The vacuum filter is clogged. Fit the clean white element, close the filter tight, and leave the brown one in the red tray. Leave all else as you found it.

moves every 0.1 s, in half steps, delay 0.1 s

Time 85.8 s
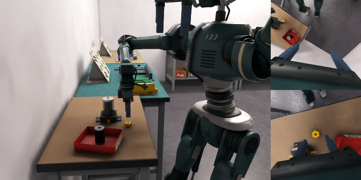C518 R486614504501600501509501400059e482538575 L521511413500600500544500410110e589472386

hold
hold
hold
R501514502500508500500
R501530502499516503494
R503544503499518503500
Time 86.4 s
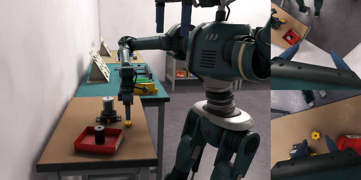C518 R486618504500600500504500400059e482539575 L521511413500600500544500410110e589472386

R503548501500514500500
R501544502
R500534500
R500518500
hold
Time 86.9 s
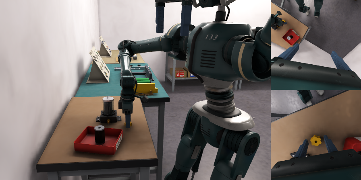C518 R487627504501600500498500400053e482544573 L521511413500600500544500410110e589472386

hold
R500500500498500501460
R500500500498500501460
R500500500500500500460
R500500500500500500460
R500500500500500500465
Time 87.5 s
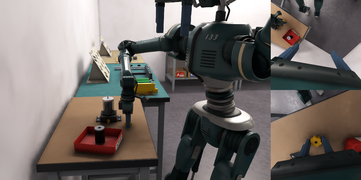C518 R487627504500600500498500400034e482544574 L521511413500600500544500410110e589472386

hold
R500496500e499494496
R500480500500494500500e497482499
R500460500500486500500e499478504
R500434500500478500500e502470512
